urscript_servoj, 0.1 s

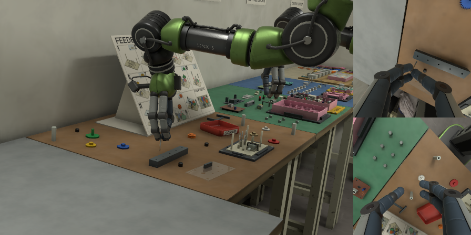R joints 3 -16 115 -27 -69 -135, 404 -287 118, -1 0 -100, -71 71 0, 31, tips 0 -25 146, 12 23 147, -12 23 146. L joints 7 6 86 24 -100 101, 458 263 79, -25 25 -94, 17 -94 -29, 0, tips 0 7 145, 12 -7 146, -12 -5 146. Torso joints 739. Base. Camera -87 1169 391, 48 -84 -25, -86 -51 9
servoj([0.0575, -0.2869, 2.0013, -0.4776, -1.2022, -2.3608]) # right
rq_move(193) # right
set_thumb([0.000, -0.025, 0.146]) # right
set_index([0.012, 0.023, 0.147]) # right
set_middle([-0.012, 0.023, 0.146]) # right
servoj([0.1259, 0.1114, 1.5045, 0.4200, -1.7449, 1.7646]) # left
rq_move(255) # left
set_thumb([0.000, 0.007, 0.145]) # left
set_index([0.012, -0.007, 0.146]) # left
set_middle([-0.012, -0.005, 0.146]) # left
set_torso([0.739])
set_base([0.000, 0.000, 0.0000])

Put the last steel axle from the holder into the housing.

rq_move(192) # right
servoj([0.1117, 0.0905, 1.5462, 0.4225, -1.7605, 1.7875]) # left
set_thumb([0.000, 0.006, 0.145]) # left
set_index([0.012, -0.005, 0.146]) # left
